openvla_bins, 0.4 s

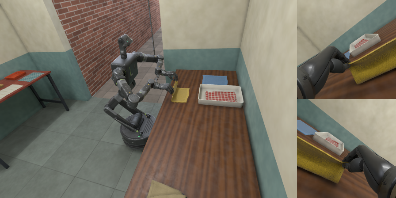R 229 -69 1561, 68 67 31, 68 -41 -61, 0, tips 16 41 125, 22 52 126, 4 52 126, -12 47 122, -27 49 109. L 296 -200 1723, 65 72 22, -67 42 61, 0, tips 16 -44 124, 22 -52 126, 2 -47 125, -12 -46 122, -28 -49 109. Base. Camera 986, -13 -80 -58

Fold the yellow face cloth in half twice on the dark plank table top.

130 128 127 129 127 130 0 128 128 128 128 128 128 128 128 128 128 128 128 128 128 128 129 128 127 129 126 131 0 128 128 128 128 128 128 128 128 128 128 128 128 128 128 128 128 128 128
